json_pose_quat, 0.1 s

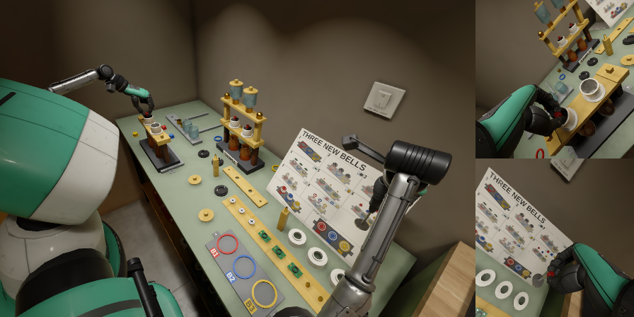R 671 -308 1056, 0 0 -100, 100 7 0, 5, tips 15 35 125, 24 55 126, 6 54 126, -10 43 56, -22 42 51. L 421 603 973, 9 3 -100, -96 25 -8, 4, tips 16 -35 124, 23 -57 126, 6 -52 125, -10 -43 56, -22 -42 51. Base. Camera 201 -364 1443, 49 61 -62, 80 -60 4
{"right": {"position": [0.671, -0.308, 1.056], "rotation": [0.001, 0.682, 0.732, -0.002], "gripper": 0.005, "thumb": [0.015, 0.035, 0.125], "index": [0.024, 0.055, 0.126], "middle": [0.006, 0.054, 0.126], "ring": [-0.010, 0.043, 0.056], "little": [-0.022, 0.042, 0.051]}, "left": {"position": [0.421, 0.603, 0.973], "rotation": [0.043, -0.611, 0.791, -0.017], "gripper": 0.004, "thumb": [0.016, -0.035, 0.124], "index": [0.023, -0.057, 0.126], "middle": [0.006, -0.052, 0.125], "ring": [-0.010, -0.043, 0.056], "little": [-0.022, -0.042, 0.051]}, "base": [0.000, 0.000, 0.000]}

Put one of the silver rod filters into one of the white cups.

{"right": {"gripper": 0.000, "thumb": [0.016, 0.044, 0.122], "index": [0.022, 0.049, 0.123], "middle": [0.006, 0.051, 0.125], "little": [-0.021, 0.041, 0.051]}, "left": {"position": [0.421, 0.604, 0.967], "gripper": 0.000, "thumb": [0.017, -0.045, 0.122], "index": [0.021, -0.048, 0.122], "middle": [0.006, -0.051, 0.124], "ring": [-0.010, -0.042, 0.056], "little": [-0.021, -0.042, 0.051]}}
